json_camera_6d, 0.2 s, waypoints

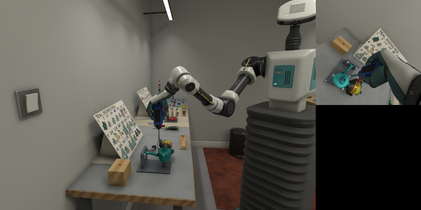R 1 58 872, 2 94 33, -99 -2 13, 35, tips 15 23 124, 22 72 125, 4 73 126, -13 73 121, -28 68 109. Base. Camera 1300, -2 -98 -21
{"arm": {"position": [0.001, 0.058, 0.872], "rotation": [-0.130, 0.328, -0.936, -0.991, -0.019, 0.131], "gripper": 0.035, "thumb": [0.015, 0.023, 0.124], "index": [0.022, 0.072, 0.125], "middle": [0.004, 0.073, 0.126], "ring": [-0.013, 0.073, 0.121], "little": [-0.028, 0.068, 0.109]}, "base": [0.000, 0.000, 0.000]}

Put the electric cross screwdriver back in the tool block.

{"arm": {"position": [0.001, 0.064, 0.873], "rotation": [-0.134, 0.332, -0.934, -0.991, -0.022, 0.134], "gripper": 0.020, "thumb": [0.017, 0.062, 0.108], "index": [0.021, 0.050, 0.118], "middle": [0.005, 0.060, 0.122], "ring": [-0.012, 0.069, 0.120], "little": [-0.028, 0.068, 0.109]}, "base": [0.000, 0.000, 0.000]}
